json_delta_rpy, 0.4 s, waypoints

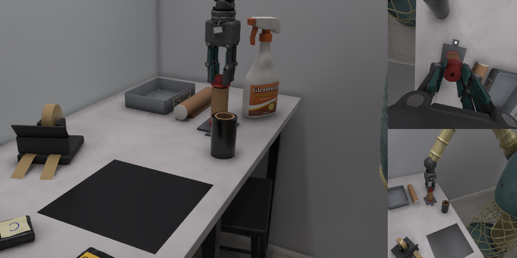R 708 -74 155, -1 0 -100, 92 39 -1, 32. Base. Camera -91 628 440, 73 -56 -39, -60 -80 2

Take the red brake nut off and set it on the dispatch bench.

{"arm": {"position": {"x": 0.1, "y": 0.8, "z": -0.1}, "rotation": {"roll": 0.8, "pitch": -0.2, "yaw": 51.7}, "grip": 0.00}}
